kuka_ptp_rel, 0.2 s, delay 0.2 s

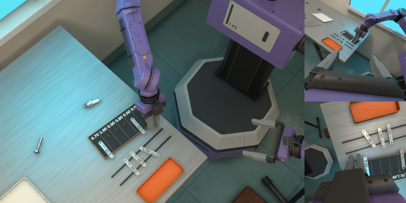R joints 113 36 61 97 93 58 139, 567 -85 41, 22 34 -91, 96 -24 14, 12. L joints 140 80 49 110 137 65 -73, 487 217 225, 23 -88 -42, -94 -31 13, 94. Torso joints 620. Camera 1159 240 1654, -37 -21 -90, -59 81 5

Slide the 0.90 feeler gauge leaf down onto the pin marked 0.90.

R: PTP_REL {A1 -0.01, A2 -0.07, A3 0.00, A4 -0.06, A5 0.01, A6 0.01, A7 0.01}
R: GRIP(8.1)
L: PTP_REL {A1 -0.03, A2 0.01, A3 -0.01, A4 -0.06, A5 0.03, A6 0.05, A7 -0.09}
